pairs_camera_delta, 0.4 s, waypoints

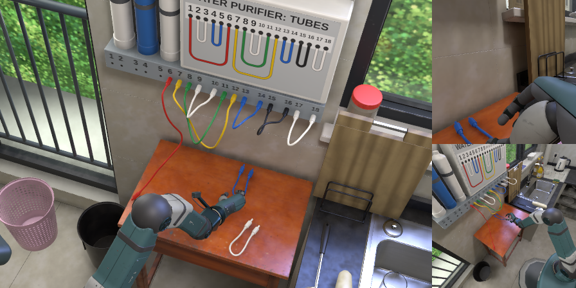R 54 168 1880, -1 -23 97, 98 -21 -4, 12, tips 15 28 124, 15 66 125, 6 43 75. Base. Camera 1649, 4 -63 -78

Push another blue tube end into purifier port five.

position x=+66 y=-43 z=+90 rotation rx=-0.1 ry=-7.3 rz=+12.2 grip=-1 thumb thumb_x=+0 thumb_y=+0 thumb_z=+0 index index_x=+0 index_y=+0 index_z=+0 middle middle_x=+0 middle_y=+0 middle_z=+0 | base forward=+0 left=+0 turn_left=+0.0
